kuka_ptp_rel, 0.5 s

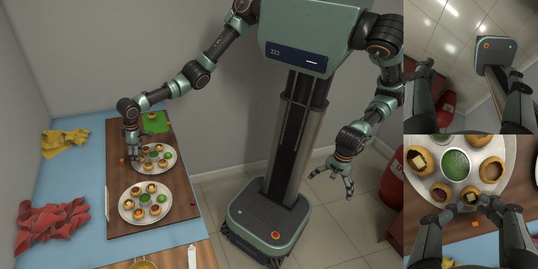R joints 32 20 54 17 -87 -47, 558 -424 57, 0 0 -100, 81 58 0, 26, tips 0 -21 146, 12 23 147, -12 19 146. L joints -43 13 130 10 -86 98, 189 270 44, 0 0 -100, 0 -100 0, 126, tips 0 75 145, 12 -74 147, -12 -74 147. Torso joints 808. Base. Camera 1034 341 859, -59 -50 -63, -64 77 -1

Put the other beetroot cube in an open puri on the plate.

R: PTP_REL {A1 -0.64, A2 1.11, A3 6.01, A4 1.05, A5 -5.26, A6 1.27}
R: GRIP(24.9)
R: SET_middle({middle_x 0.0, middle_y 0.9, middle_z 0.9})
